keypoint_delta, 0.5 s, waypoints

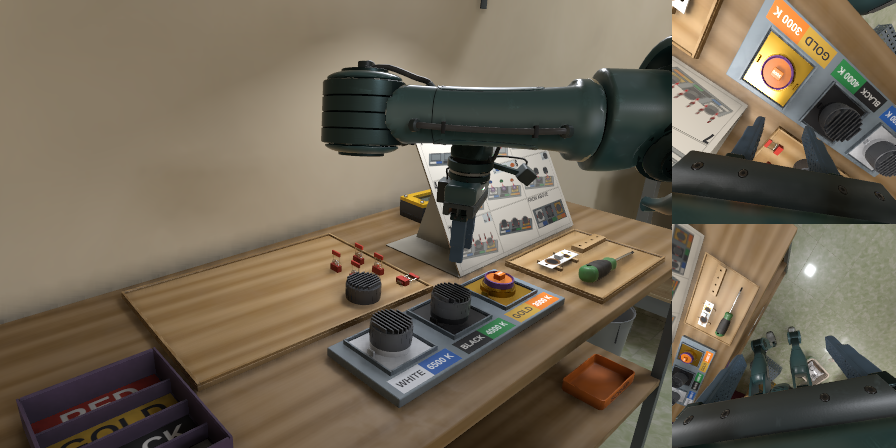R 714 136 836, 0 100 0, 100 0 -8, 110. L 213 354 797, 0 100 1, -44 1 -90, 52. Base. Camera 447, 1 37 93, 100 -1 0

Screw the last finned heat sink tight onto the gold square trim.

R500500500 L491491499481500487519500511 B500500500
